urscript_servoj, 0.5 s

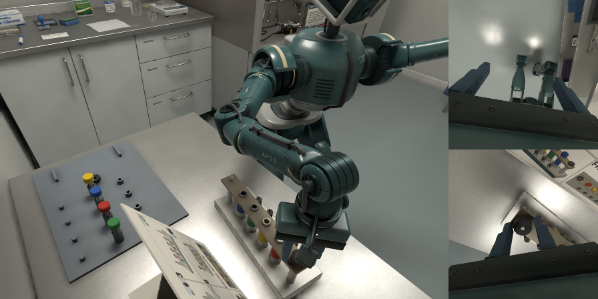R joints 90 45 -68 55 76 -108 38, 569 -415 124, 1 -1 -100, -50 -86 1, 38. L joints 120 41 -78 100 -60 115 -112, 377 177 289, 0 0 -100, 0 -100 0, 110. Torso joints 260. Base. Camera 775 -654 606, -72 28 -63, 35 94 3
servoj([1.5726, 0.7863, -1.1861, 0.9676, 1.3338, -1.8832, 0.6689]) # right
rq_move(167) # right
servoj([2.0946, 0.7216, -1.3696, 1.7482, -1.0430, 2.0067, -1.9540]) # left
rq_move(0) # left
set_torso([0.260])
set_base([0.000, 0.000, 0.0000])

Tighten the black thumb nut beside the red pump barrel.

servoj([1.5965, 0.7912, -1.2415, 0.9635, 1.3733, -1.8611, -0.3805]) # right
servoj([2.0936, 0.7220, -1.3699, 1.7495, -1.0438, 2.0056, -1.9538]) # left
set_base([0.000, 0.000, -0.0001])
